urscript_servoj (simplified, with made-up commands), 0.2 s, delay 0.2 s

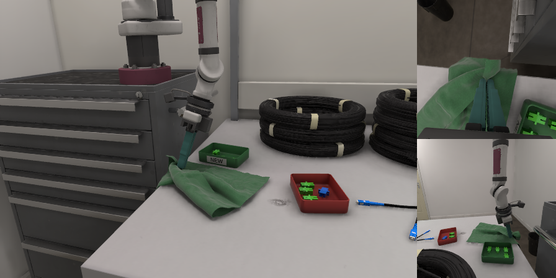R joints -11 76 102 -72 24 28, 320 -19 784, -5 -34 -94, -68 70 -21, 2. Camera 978 -285 1085, -84 44 -32, 47 88 -3
servoj([-0.1874, 1.3323, 1.7761, -1.2572, 0.4167, 0.4841])
rq_move(249)

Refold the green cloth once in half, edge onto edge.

servoj([-0.2133, 1.3301, 1.7927, -1.2662, 0.4108, 0.5243])
rq_move(255)
